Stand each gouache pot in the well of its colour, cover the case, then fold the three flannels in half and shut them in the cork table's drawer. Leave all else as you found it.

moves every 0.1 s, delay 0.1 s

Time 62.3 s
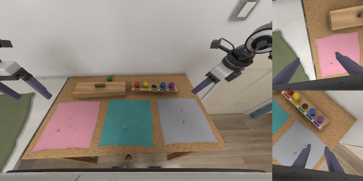C550 R578591329489598518583499556050e632532258 L385587315501600501600499502128e367513241 E500550

L494501497502494498500e497506490
L494502496502494498500e496509489
R500500500 L495504496502494497500e496510489
L496505497502493496500e496512489
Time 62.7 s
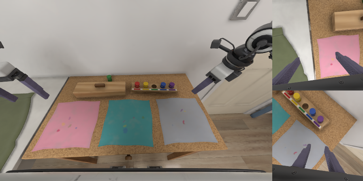C550 R578591329489598518583499556050e632532258 L382588313504600504599496511128e365517237 E500550

L497506498502492496500e496514490
L499507499502493496500e496517490
L503509501503494495500e497517493
L507510503503494494500
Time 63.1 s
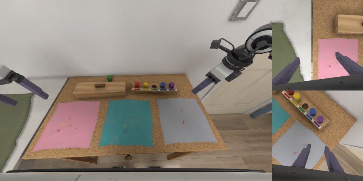C550 R578591329489598518583499556050e632532258 L382591313510599508597488521128e363524233 E500550

L511510505502494493500e498521498
L515510507502495493500e498523501
L519510509502497493500
Re500499501 L524509512503498493500e500525507
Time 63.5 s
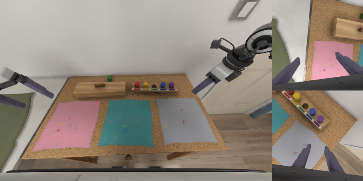C550 R578591329489598517583499556050e632531258 L387595315520597513593477528128e363534232 E500550

L528507516503499494500e502524512
L533505518502500494500e503523516
L534503518502501495500e504516519
L535503518502502497500e506516523
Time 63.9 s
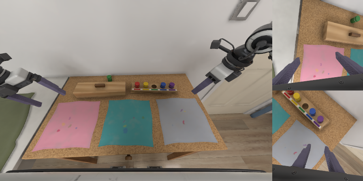C550 R578591329489598517583499556050e632532258 L400598322528594516590468528128e364543239 E500550

L536501519502503499500e507513525
L536499518502503500500e508508527
L535497518502504502500e509505528
L533496517503504504500e510501529
